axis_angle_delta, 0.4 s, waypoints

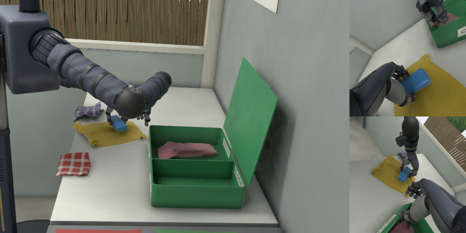R 427 -189 138, 0 0 -100, 1 100 0, 47, tips 15 16 125, 21 78 125, 4 78 125, -13 78 122, -27 81 109. L 401 6 51, 5 -1 -100, -100 7 -5, 45, tips 16 -18 124, 21 -78 125, 4 -78 125, -12 -78 122, -28 -75 110. Base. Camera -294 -1586 832, 49 78 -39, 86 -50 8

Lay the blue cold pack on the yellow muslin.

right position: 0.0 0.0 -0.1; gripper: 4.7; thumb: 0.0 0.0 0.0; index: 0.0 0.0 0.0; middle: 0.0 0.0 0.0; ring: 0.0 0.0 0.0; little: 0.0 0.0 0.0
left position: -5.3 0.0 -0.8; rotation: 0.05 0.11 0.99 4.7; gripper: 3.0; thumb: 0.0 -2.2 -0.5; index: 0.0 1.2 -0.2; middle: 0.0 0.7 -0.1; ring: 0.0 0.4 -0.1; little: 0.0 0.0 0.0
base: 0.0 0.0 0.0
